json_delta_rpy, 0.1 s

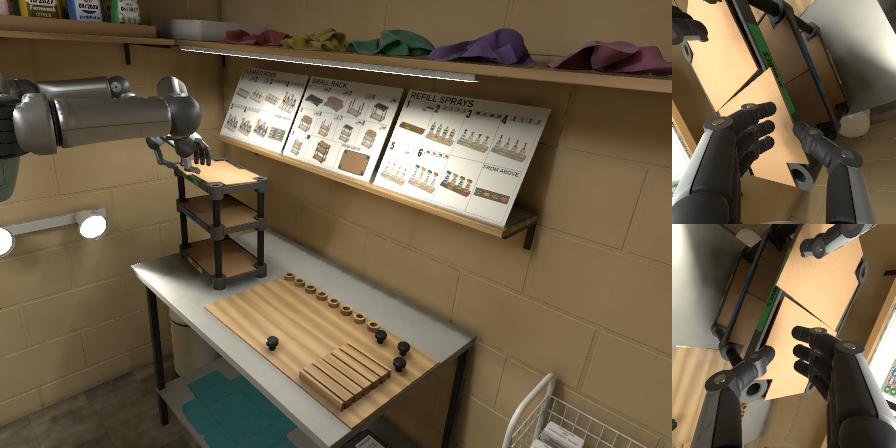R 690 53 1214, 54 25 -80, 74 33 59, 20, tips 0 -20 145, 23 18 146, 0 18 146, -23 18 147. L 705 204 1187, 41 -42 -81, -56 59 -58, 20, tips 0 19 145, 23 -18 146, 0 -18 147, -23 -18 146. Base. Camera -154 -1239 1619, 72 59 -37, 65 -76 6

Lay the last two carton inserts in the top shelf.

{"right": {"position": {"x": -0.6, "y": 0.5, "z": 0.3}}, "left": {"position": {"x": 2.7, "y": 0.0, "z": 0.5}}}
